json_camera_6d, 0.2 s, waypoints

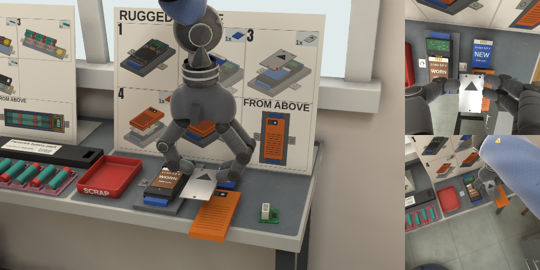R 8 70 902, 6 88 46, 96 8 -27, 43, tips 0 -35 160, 15 30 160, -15 30 160. Camera 533, -4 -89 -46
{"arm": {"position": [0.008, 0.070, 0.902], "rotation": [0.277, -0.461, 0.843, 0.959, 0.081, -0.270], "gripper": 0.043, "thumb": [0.000, -0.035, 0.160], "index": [0.015, 0.030, 0.160], "middle": [-0.015, 0.030, 0.160]}}

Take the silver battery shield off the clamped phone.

{"arm": {"position": [0.031, 0.089, 0.890], "rotation": [0.274, -0.458, 0.846, 0.960, 0.075, -0.271], "gripper": 0.028, "thumb": [0.000, -0.027, 0.156], "index": [0.015, 0.024, 0.157], "middle": [-0.015, 0.023, 0.157]}}
